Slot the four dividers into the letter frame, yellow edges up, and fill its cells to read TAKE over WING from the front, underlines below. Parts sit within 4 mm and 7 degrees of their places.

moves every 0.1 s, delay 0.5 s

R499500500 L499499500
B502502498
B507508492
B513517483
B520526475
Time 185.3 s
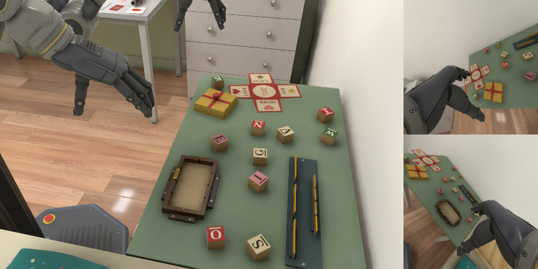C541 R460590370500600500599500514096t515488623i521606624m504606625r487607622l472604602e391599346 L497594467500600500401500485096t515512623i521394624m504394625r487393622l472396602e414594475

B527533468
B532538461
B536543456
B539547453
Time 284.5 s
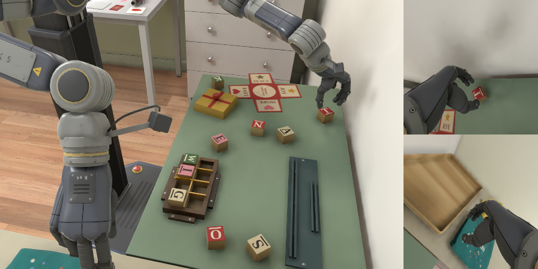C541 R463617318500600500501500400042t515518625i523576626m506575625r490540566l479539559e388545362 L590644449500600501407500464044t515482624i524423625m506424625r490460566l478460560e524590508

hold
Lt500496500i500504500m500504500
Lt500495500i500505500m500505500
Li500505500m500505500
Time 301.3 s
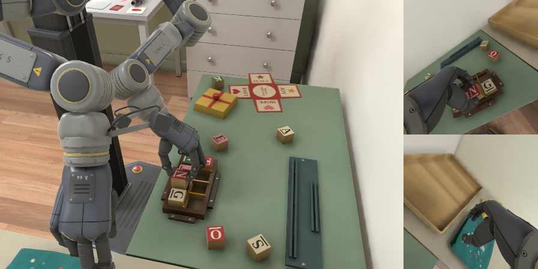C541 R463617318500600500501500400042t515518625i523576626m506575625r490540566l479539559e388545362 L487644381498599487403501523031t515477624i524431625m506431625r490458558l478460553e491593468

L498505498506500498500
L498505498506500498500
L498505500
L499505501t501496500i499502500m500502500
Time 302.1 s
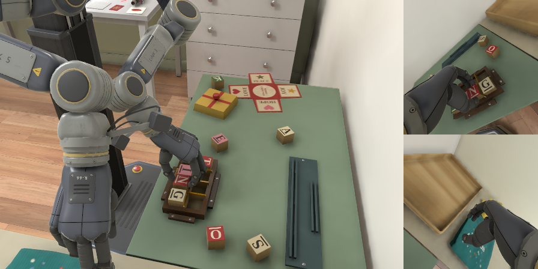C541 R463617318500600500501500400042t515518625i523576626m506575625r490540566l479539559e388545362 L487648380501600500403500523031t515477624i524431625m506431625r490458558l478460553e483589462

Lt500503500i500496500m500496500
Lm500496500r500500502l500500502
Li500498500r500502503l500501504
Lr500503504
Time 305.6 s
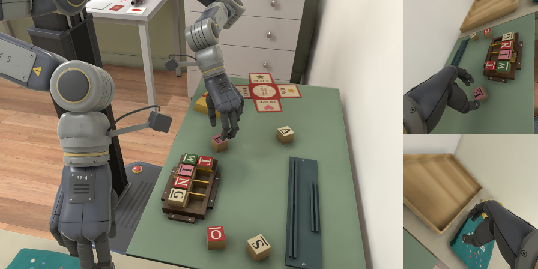C541 R463617318500600500501500400042t515518625i523576626m506575625r490540566l479539559e388545362 L510644419500600500449500586044t515483624i524424625m506424625r490460566l479461559e518603518

L499516501
L499512501500501500500
L499507502
Le502498499
hold
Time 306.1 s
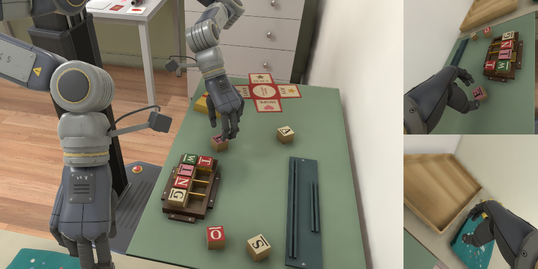C541 R463617318500600500501500400042t515518625i523576626m506575625r490540566l479539559e388545362 L510646419500600500449500586044t515483624i524424625m506424625r490460566l479461559e517604519

Lt500495500i500504500m500504500
Lt500494500i500505500m500505500
Li500505500m500505500
Lt500495500i500505500m500505500
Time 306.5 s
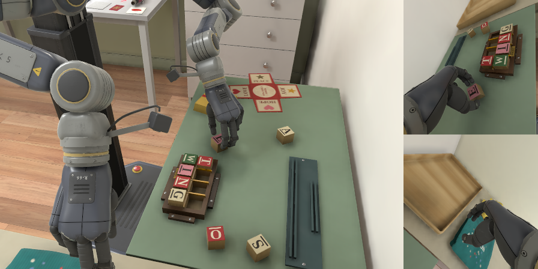C541 R463617318500600500501500400042t515518625i523576626m506575625r490540566l479539559e388545362 L510651419500600500450500587044t515483624i524424625m506424625r490460566l479461559e516605519

Lt500496500i500505500m500505500
Lt500501500i500505500m500505500
Lt500497499i499501500m500501499r500500499
Lt500493499m500501499r500500497l500500498
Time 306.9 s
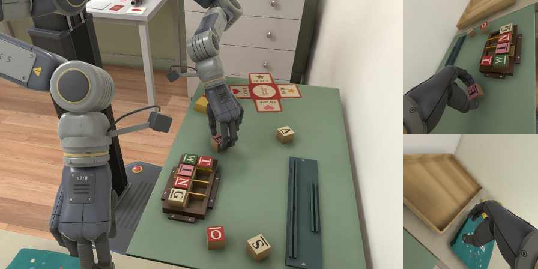C541 R463617318500600500501500400042t515518625i523576626m506575625r490540566l479539559e388545362 L510651419500600500450500587038t515480624i524427625m506427625r490460566l479461559e517605519

L500499501
L500494501t500492499i500503499m500503499r500500497l501500497
L500487501t500494499r500500497
L499478500500501500500m500504499r500500497l501499498
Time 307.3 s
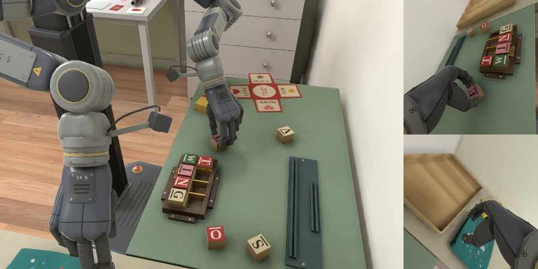C541 R463617318500600500501500400042t515518625i523576626m506575625r490540566l479539559e388545362 L510651419500600500450500587032t515479625i524432626m507432626r490460566l479461559e517605519

L498470497500504500500l500499498
L495466488500509500500
L493467478500514500500r499499498l500499498e513475477
L490477466500516500500e510475469
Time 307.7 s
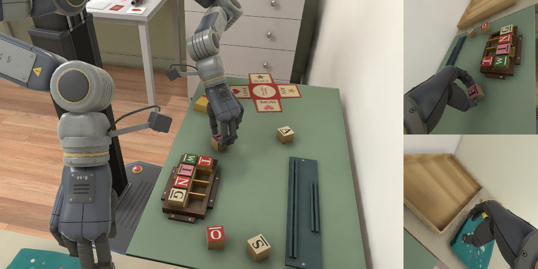C541 R463617318500600500501500400042t515518625i523576626m506575625r490540566l479539559e388545362 L510649419499600500450500587031t515476625i524430625m507430625r490460563l479461557e517604519

L488487458500516500500e502481463
L486495456499517500500e496485461
L486498455499517500500e492485461
L486500455499516500500e488486459
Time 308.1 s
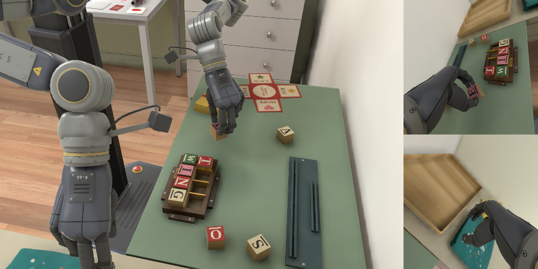C541 R463617318500600500501500400042t515518625i523576626m506575625r490540566l479539559e388545362 L508635414500600500462500592031t515476625i524431625m507431625r490460560l479460554e522596513

L486500455499516500500
L487502456499516500500
L488506458499516499500
L490513467499514499500
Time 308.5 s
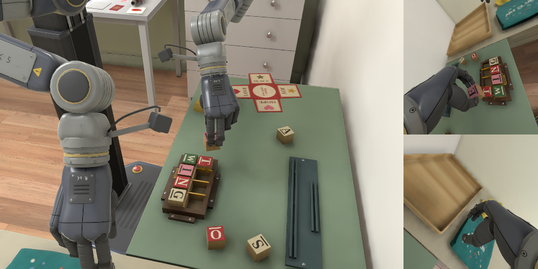C541 R463617318500600500501500400042t515518625i523576626m506575625r490540566l479539559e388545362 L503631397499600500483500599031t515476625i524431625m507431625r490459559l479459553e522590500

L493518478499511500500
L497519490499506500500
L499515498
L500508501
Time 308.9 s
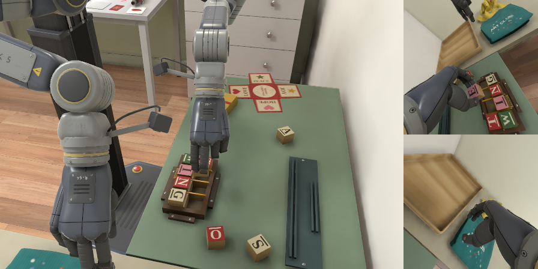C541 R463617318500600500501500400042t515518625i523576626m506575625r490540566l479539559e388545362 L497632377499600501508500600031t515476625i524431625m507431625r490459559l479459553e514584482

hold
hold
L499504502
L499510502501500500500
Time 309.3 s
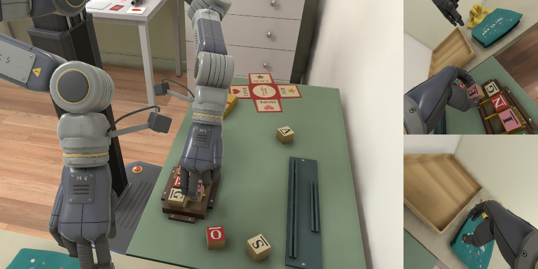C541 R463617318500600500501500400042t515518625i523576626m506575625r490540566l479539559e388545362 L494639368499600500521500598031t515476625i524431625m507431625r490459559l479459553e503583471

L499510502
L498506503
L498503505t501494499m499504499r500499500
L497502505
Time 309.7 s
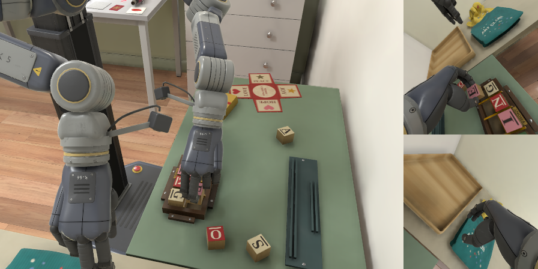C541 R463617318500600500501500400042t515518625i523576626m506575625r490540566l479539559e388544362 L495641368500600500521500598031t515476625i524431625m507431625r490459559l479459553e502584470

L498502504
L499503502
L500505501
L499506500
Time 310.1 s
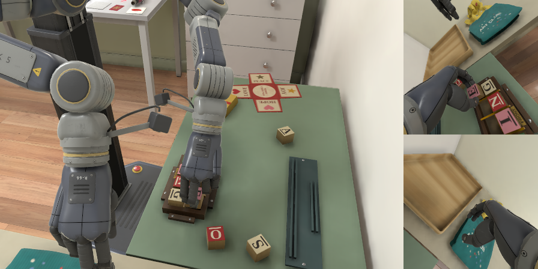C541 R463617318500600500501500400042t515518625i523576626m506575625r490540566l479539559e388545362 L494645368500600501521499598031t515476625i524431625m507431625r490459559l479459553e501586471

L499505501
L500505502t500495499i500502500m500502500
Lt500498500i500501500m500501500
L499500501t500501500i500499500m500499500
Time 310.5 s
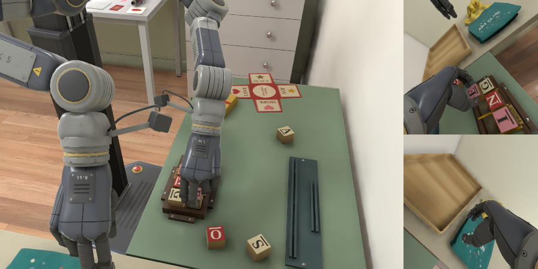C541 R463617318500600500501500400042t515518625i523576626m506575625r490540566l479539559e388545362 L494647369500600501521499598030t516476625i524431625m506431625r490459559l479459553e501587471

Lt500502500i500498500m500498500
Lt500503500i500496500m500497500
Lt500504500i500496500m500496500
Li500497500m500496500r500500502l500501502
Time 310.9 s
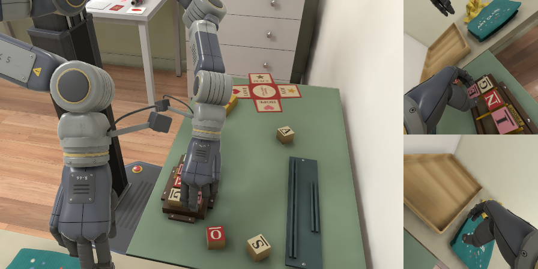C541 R463617318500600500501500400042t515518625i523576626m506575625r490540566l479539559e388545362 L494649369499600501521499598031t516476625i524430626m506431626r490459559l479459553e500587470

Li500498500r500500503l500500503
Lr500500504
Ll500500503
Lr500500502
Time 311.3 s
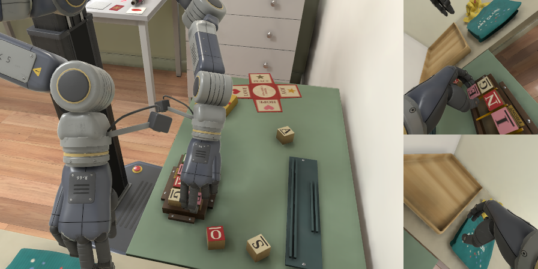C541 R463617318500600500501500400042t515518625i523576626m506575625r490540566l479539559e388545362 L494649368499600501521499598036t515479625i524427626m506428626r490459559l479459553e500587470

Lr500500502
hold
Ll500501501
Lr500501501
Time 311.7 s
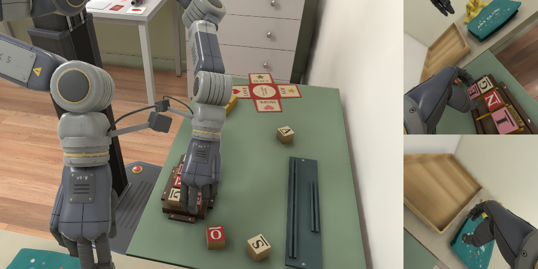C541 R463617318500600500501500400042t515518625i523576626m506575625r490540566l479539559e388545362 L494649369500600501521499598042t515482625i524425626m506425626r490459562l478459556e500587470

L499498502
L499493502r500501501l501500501
L500487502t500501500i500499500m500499500l501500501
L504479505500498500500e512490506
L509475511500495501500
L519478521500493500500
L528486530500492500500
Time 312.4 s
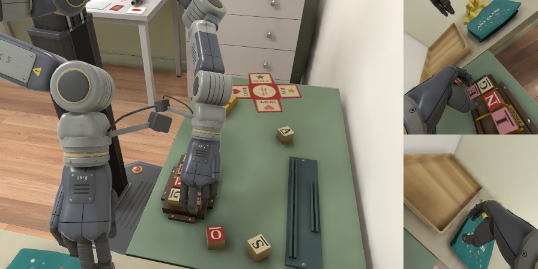C541 R463617318500600500501500400042t515518625i523576626m506575625r490540566l479539559e388545362 L494649369499600501521499598042t515482625i524425626m506425626r490460565l478461559e500587470

L533493535500491500500
L534498536500491500500
L534499535500491500500e518506534
L534500535500490500500e516504533
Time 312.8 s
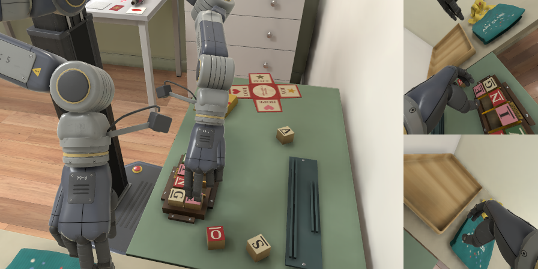C541 R463617318500600500501500400042t515518625i523576626m506575625r490540566l479539559e388544362 L499639373499600501515500599044t515482625i524424626m506424626r490460566l479461560e509585476

L534499535500490500500
L534500535500491500500
L534500535500491500500
L534499535501490500500
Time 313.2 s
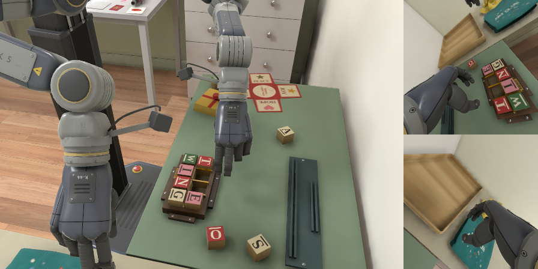C541 R463617318500600500501500400042t515518625i523576626m506575625r490540566l479539559e388545362 L514637388499600500501500600044t515483625i524424626m506424626r490460566l479461560e519588492

L534499535501490500500e506500528
L534499535500491500500
L534500534500491500500
L533502533500491500500
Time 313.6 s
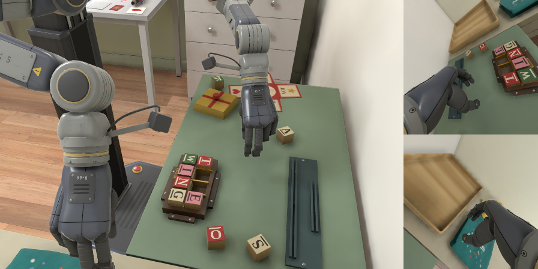C541 R463617318500600500501500400042t515518625i523576626m506575625r490540566l479539559e388545362 L530637403499600499486501599044t515483625i524424626m506424626r490460566l479461560e523591507

L528506529500492499500
L521510523500493499500
L512512513500496500500e498502507
L505512506500498500500
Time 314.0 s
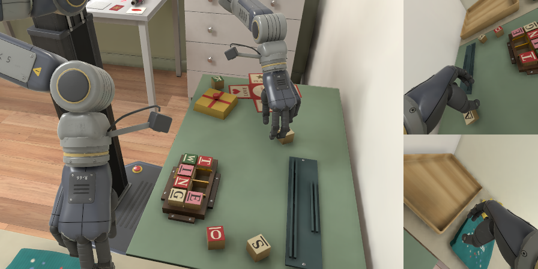C541 R463617318500600500501500400042t515518625i523576626m506575625r490540566l479539559e388545362 L543637416499600500473500596044t515483625i524424626m506424626r490460566l479461560e525592517

L501507503
hold
L499499501
hold
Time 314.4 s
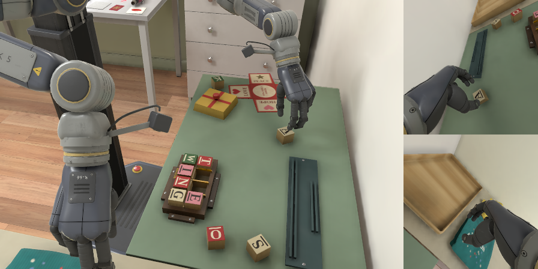C541 R463617318500600500501500400042t515518625i523576626m506575625r490540566l479539559e388545362 L555641426500600499462501593044t515483625i524424626m506424626r490460566l479461560e524595526

L499501501
L500508501
L500514501
L499515501
L499513501
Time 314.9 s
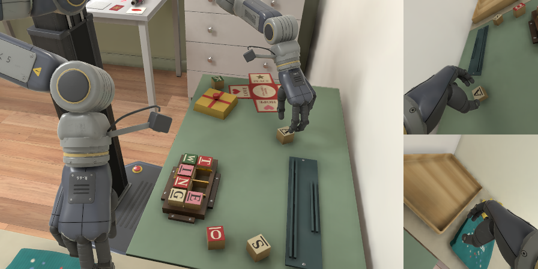C541 R463617318500600500501500400042t515518625i523576626m506575625r490540566l479539559e388545362 L556644427500600499461501592044t515483625i524424626m506424626r490460566l479461560e524595527

L499507501
hold
hold
Lt500495500i500505500m500505500
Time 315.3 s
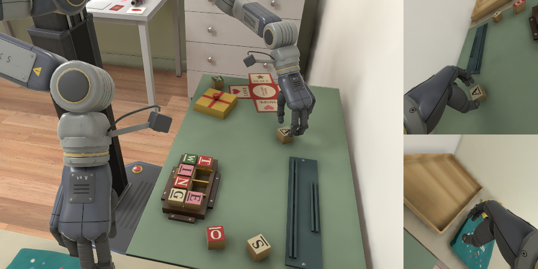C541 R463617318500600500501500400042t515518625i523576626m506575625r490540566l479539559e388544362 L556648427500600499461500592044t515483625i524424626m506424626r490460566l479461560e523597526

Lt500494500i500506500m500506500
Lt500494500i500506500m500506500
Lt500494500i500506500m500506500
Lt500498500i500506500m500506500
Lt500497499i499502499m500502499
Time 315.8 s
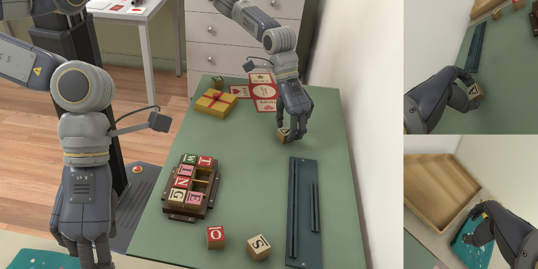C541 R463617318500600500501500400042t515518625i523576626m506575625r490540566l479539559e388544362 L556651427500600499461501592044t515482625i524424626m506424626r490460566l479461560e522598526

Lt500492498i499502499m500502498r500500498l500500498
Lr500500497
L500498501i500503500m500504499l501500497
L500493501i500504499r500500497
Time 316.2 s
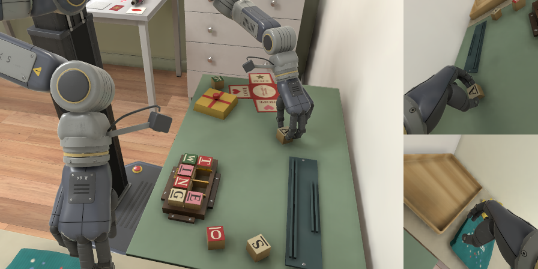C541 R463617318500600500501500400042t515518625i523576626m506575625r490540566l479539559e388544362 L556651427500600499461501592032t515477625i524430626m506430626r490460566l479461560e522598526

L499486501r500500497l501500498
L498476500500502500500l500500498
L496468499500504500500e510486500
L487465492499506500500t501493499r500499498l500499498e510485497
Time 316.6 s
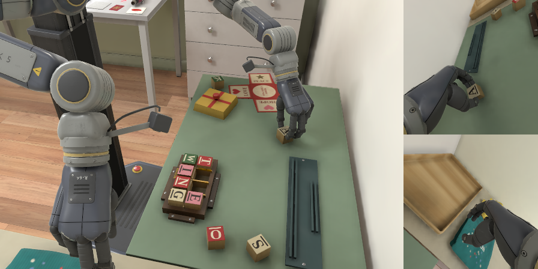C541 R463617318500600500501500400042t515518625i523576626m506575625r490540566l479539559e388544362 L556651427500600499461500592031t515476624i524431625m506431625r490460564l478461558e522598526

L476467485498509499500e507488492
L466478478498511499500e503493487
L461490474498512500500e501497482
L459497472498512500500
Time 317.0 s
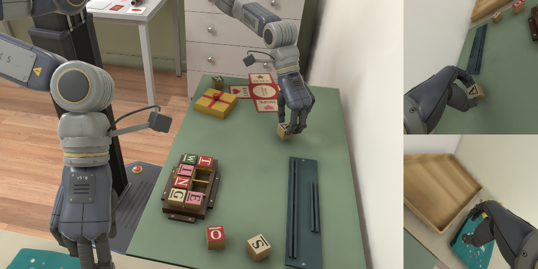C541 R463617318500600500501500400042t515518625i523576626m506575625r490540566l479539559e388545362 L555643427500600499463501593030t515477624i524431625m506431626r490460561l479460555e524595526

L459499472498511499500
L458499473498511500500
L459499473498511500500
L459499473497511500500e496498475
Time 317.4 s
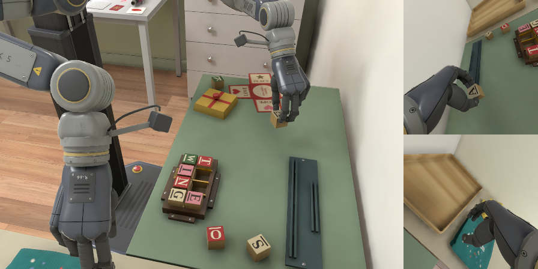C541 R463617318500600500501500400042t515518625i523576626m506575625r490540566l479539559e388544362 L546632420501600497475503597030t515477625i524431625m506432626r490459559l479459554e526591523

L459500472497511500500e495497474
L459501473498511500500e493498472
L461504474498511500500e490500472
L468511479498510500500e489503478
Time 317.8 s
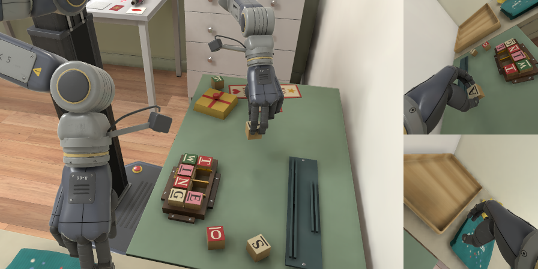C541 R463617318500600500501500400042t515518625i523576626m506575625r490540566l479539559e388545362 L528631408500600495492505600030t515477625i524431625m506432626r490459559l479459554e525592514

L476517485498508501500e489506484
L487517493
L495513498499501500500
L499507501
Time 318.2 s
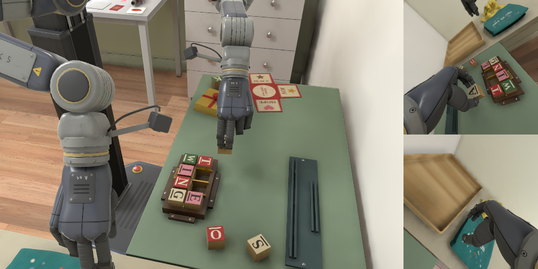C541 R463617318500600500501500400042t515518625i523576626m506575625r490540566l479539559e388545362 L510632395499600492509508599030t515477625i524431625m506432626r490459559l479459554e522591502

hold
hold
hold
L500506502498501500500
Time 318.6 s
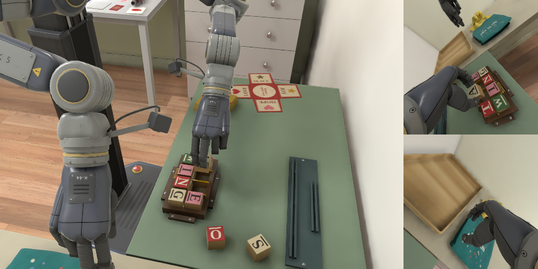C541 R463617318500600500501500400042t515518625i523576626m506575625r490540566l479539559e388545362 L499638388497599490520510597030t515477625i524431625m506432626r490459559l479459554e518593495

L500511503496501500500
L500509503
L499504502
L498502503
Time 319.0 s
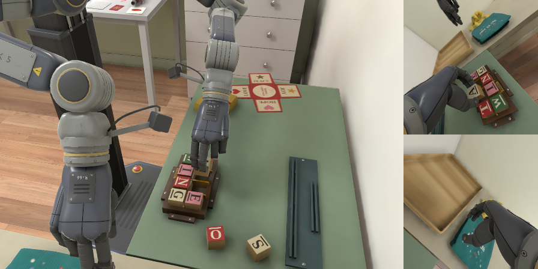C541 R463617318500600500501500400042t515518625i523576626m506575625r490540566l479539559e388545362 L499640388498599490521511597030t515477625i524431625m506432626r490459559l479459554e517594495

L497502505
L497502504501500499500
L497502501503500499500
L498504498506500499500
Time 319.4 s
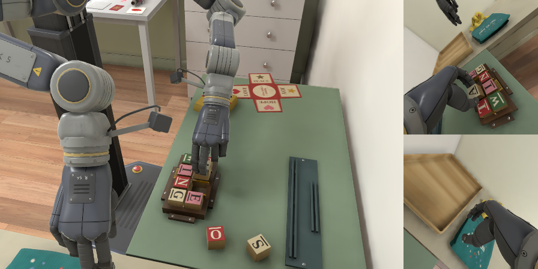C541 R463617318500600500501500400042t515518625i523576626m506575625r490540566l479539559e388545362 L499644388497599486521514597030t515477625i524431625m506432626r490459559l479459554e516597497

L498505497507500499500
L499503498507500498500
L500502498506500498500t500494499i500502500m500503499r500499500
Lt500498500i500501500m500501500
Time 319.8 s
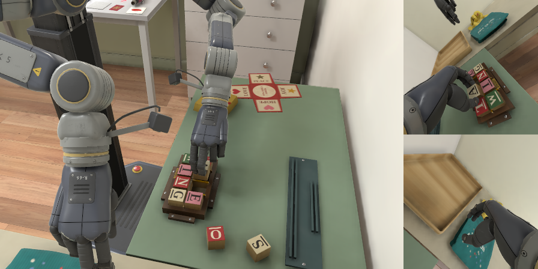C541 R463617318500600500501500400042t515518625i523576626m506575625r490540566l479539559e388545362 L498645389498599488522512597030t515477625i524431625m506432626r490459559l479459554e516597497

L500501501501500500500t500501500i500499500m500499500r500501500
Lt500502500i500498500m500498500r500501500
Lt500503500i500496500m500496500
Lt500505500i500496500m500496500
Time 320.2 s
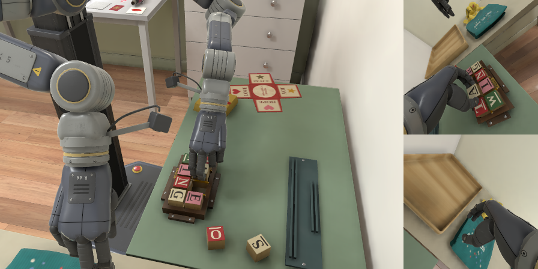C541 R463617318500600500501500400042t515518625i523576626m506575625r490540566l479539559e388545362 L498647388500600498522502598030t516477625i524431625m506432626r490459559l479459554e515594492

L499500501t499505500i500496500m500495500r500500502l500500502
Lt499505500r500500504
hold
Lr500500504l500500502
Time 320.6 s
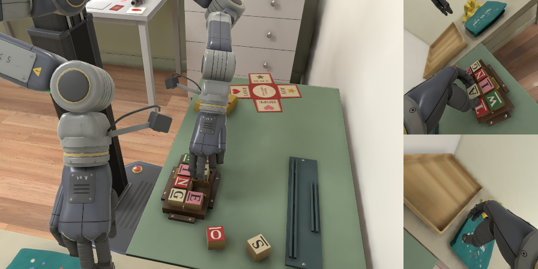C541 R463617318500600500501500400042t515518625i523576626m506575625r490540566l479539559e388545362 L498647388501600500522500598034t516478625i524429625m506430626r490460559l479459553e515593490

Lt499502500
Ll500500502
Lr499500501l500500502
Ll500501503
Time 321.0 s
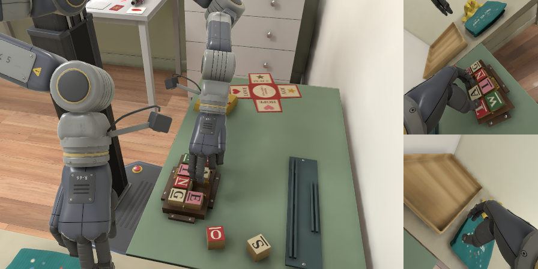C541 R463617318500600500501500400042t515518625i523576626m506575625r490540566l479539559e388545362 L498647387501600500522500598043t515483624i524425625m506424626r491460563l479460555e515593490

Lt499500500r500500501l500501501
L500499501t500501500i499499500
L500494501l501501500
L500488503i500499500
L500481510499503500500t500499500m500499499e509493507
L501478520500506500500
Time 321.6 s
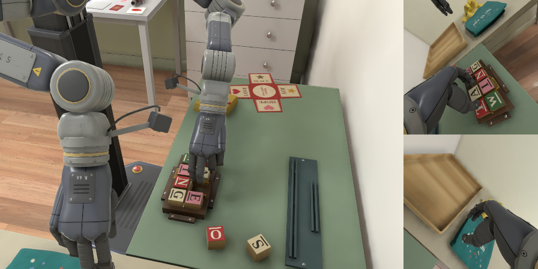C541 R463617318500600500501500400042t515518625i523576626m506575625r490540566l479539559e388545362 L498647388501600500522500598044t515484624i524425625m506424626r490460566l478460559e515593490

L503483533500509500500
L504490544500512500500
L505496549500513500500e509508540
L505499550500513500500e507507540
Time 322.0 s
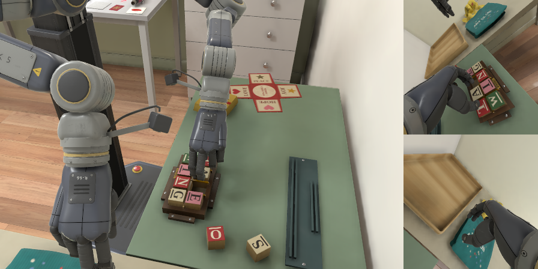C541 R463617318500600500501500400042t515518625i523576626m506575625r490540566l479539559e388545362 L498644388501600500522500597045t515484624i524424625m506424626r490460566l479461559e515592490

L504500550501513501500e504507540
L504500550501514501500e501507539
L505500550501514500500e498507538
L505500551501513500500e496506538
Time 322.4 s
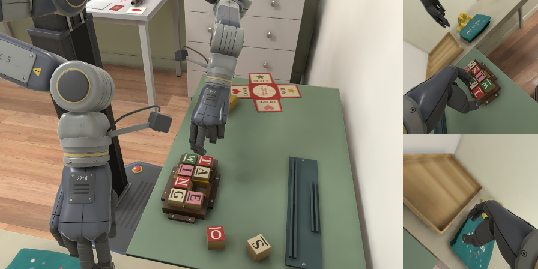C541 R463617318500600500501500400042t515518625i523576626m506575625r490540566l479539559e388545362 L500637403501600499537501593045t515483624i524424625m506423625r490460566l479461559e521593502

L504500551501513501500e495503537
L505500550501514501500e494502536
L505500550500514500500e492501534
L504500550501513500500e491500534
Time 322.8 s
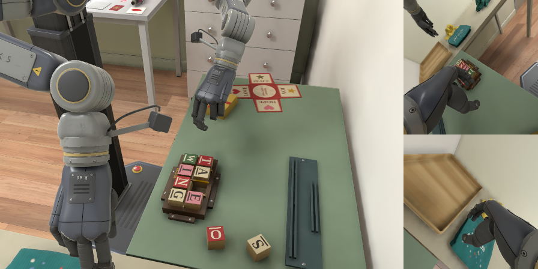C541 R463617318500600500501500400042t515518625i523576626m506575625r490540566l479539559e388545362 L503637428501600499557500583045t515483624i524424625m506423625r490460566l479461559e523597524

L505500550501513500500e490498532
L505500551501513501500e489497531
L505500551501513501500e488496530
L505501550501514500500e487495529
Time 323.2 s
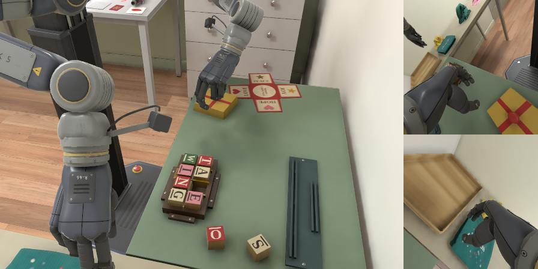C541 R463617318500600500501500400042t515518625i523576626m506575625r490540566l479539559e388545362 L506637447500600499570501571045t515483624i524424625m506423625r490460566l479461559e521598537

L506501550501514500500e487493527
L505503548501513500500e487493526
L504507542500511500500e487495521
L503511533500509501500
